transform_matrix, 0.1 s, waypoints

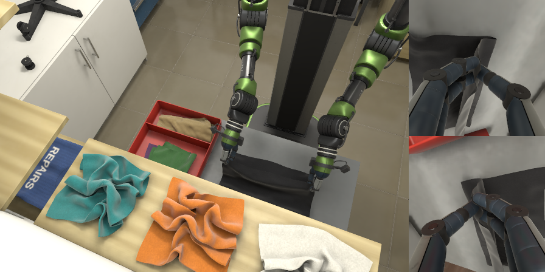R 531 -162 113, 37 0 -93, -92 13 -37, 0, tips 0 -6 146, 12 4 148, -12 4 148. L 525 157 113, 37 0 -93, 92 12 37, 0, tips 0 4 146, 12 -5 148, -12 -5 148. Base. Camera 975 12 1183, -42 -24 -88, -37 92 -8
right matrix: -0.124 -0.920 0.372 0.531 -0.991 0.133 -0.003 -0.162 -0.047 -0.369 -0.928 0.113; gripper: 0.000; thumb: 0.000 -0.006 0.146; index: 0.012 0.004 0.148; middle: -0.012 0.004 0.148
left matrix: -0.112 0.923 0.369 0.525 0.993 0.119 0.003 0.157 -0.042 0.367 -0.929 0.113; gripper: 0.000; thumb: 0.000 0.004 0.146; index: 0.012 -0.005 0.148; middle: -0.012 -0.005 0.148
base: 0.000 0.000 0.000

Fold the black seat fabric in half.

right matrix: -0.153 -0.929 0.336 0.515 -0.987 0.163 0.001 -0.162 -0.056 -0.331 -0.942 0.098; thumb: 0.000 0.005 0.141; index: 0.012 -0.006 0.143; middle: -0.012 -0.007 0.143
left matrix: -0.138 0.928 0.346 0.509 0.989 0.148 -0.003 0.157 -0.054 0.342 -0.938 0.096; thumb: 0.000 -0.008 0.141; index: 0.012 0.007 0.143; middle: -0.012 0.006 0.143
base: -0.001 0.000 0.000
